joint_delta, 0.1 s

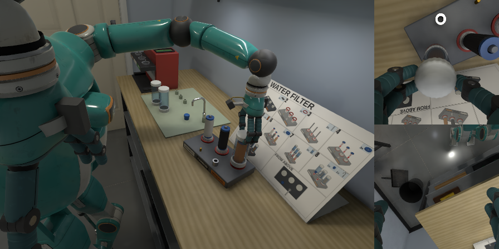R joints 102 109 -51 132 129 -104 -35, 260 -320 350, 0 0 -100, 0 100 0, 126, tips 0 -75 146, 12 74 147, -12 74 147. L joints 108 37 -89 63 -75 82 146, 586 87 166, 1 0 -100, -16 99 0, 43, tips 0 30 145, 12 -31 146, -12 -29 146. Torso joints 466. Base. Camera 398 -478 571, -1 83 -56, 100 4 5

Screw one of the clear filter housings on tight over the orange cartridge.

R501500501501501500501500 L490502520502487510226485t500477492i500519496m500518495 B500500500
